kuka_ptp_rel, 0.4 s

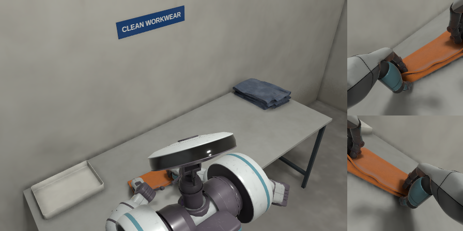R joints 14 45 -27 116 3 -58 53, 605 -286 827, 23 -1 -97, 97 -9 23, 31, tips 22 32 153, 30 82 155, 6 83 155. L joints 43 23 -66 106 -7 -73 66, 627 -67 827, 24 -3 -97, -97 9 -24, 32, tips 22 -31 153, 30 -84 154, 6 -83 155. Torso joints 550. Base. Camera -426 368 2176, 68 -45 -58, -58 -81 -4

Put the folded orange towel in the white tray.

R: PTP_REL {A1 0.44, A2 -0.29, A3 -0.15, A4 -0.70, A5 0.13, A6 0.26, A7 -0.27}
R: GRIP(17.1)
R: SET_thumb({thumb_x 0.2, thumb_y 5.6, thumb_z 0.1})
R: SET_index({index_x 0.0, index_y -7.1, index_z 0.1})
R: SET_middle({middle_x 0.0, middle_y -5.8, middle_z 0.2})
L: PTP_REL {A1 0.19, A2 -0.23, A3 0.12, A4 -0.68, A5 0.19, A6 0.40, A7 -0.14}
L: GRIP(20.0)
L: SET_thumb({thumb_x 0.1, thumb_y -4.0, thumb_z 0.1})
L: SET_index({index_x 0.0, index_y 4.9, index_z 0.1})
L: SET_middle({middle_x 0.0, middle_y 6.9, middle_z -0.8})
